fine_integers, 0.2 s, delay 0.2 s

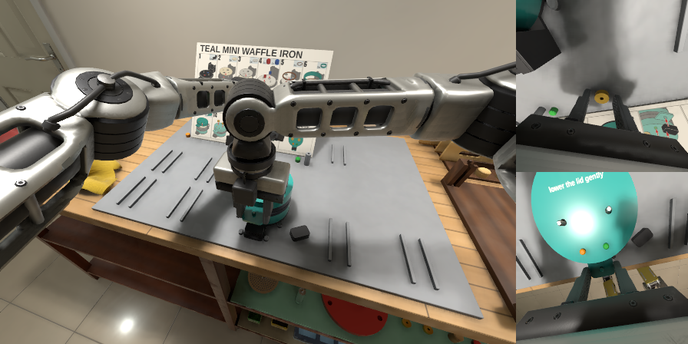R 361 15 84, 0 0 -100, -27 -96 0, 41. L 625 5 26, 18 -18 -97, 71 71 0, 40. Base. Head 1 42. Camera 124 2 404, 74 1 -67, 2 -100 0
36057,1466,8351,31089,-4280,8,4102,62484,450,2648,11060,26787,-1419,4011,0,0,0,183,7334

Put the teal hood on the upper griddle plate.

36039,1462,8362,31093,-4268,-6,5402,62429,392,2698,11076,26802,-1413,2011,-1,4,-4,179,7330
